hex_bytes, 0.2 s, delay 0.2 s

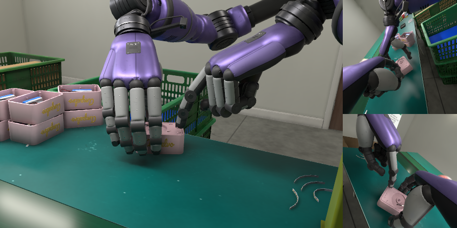R -38 287 680, 11 99 0, 5 0 -100, 110, tips 26 14 218, 37 149 220, 7 150 220, -22 149 213, -48 152 191. L 143 250 640, -1 100 1, 100 1 4, 0, tips 57 -136 165, 50 -193 212, 9 -70 112, -17 -66 102, -39 -66 95. Camera 1075, 1 33 94, 100 -4 0

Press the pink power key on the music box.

8207D164F80080080039680080080080080080080080080080080080080C7F68047FB8F361A800800800FFF800800800800800800800800800800800800800800800
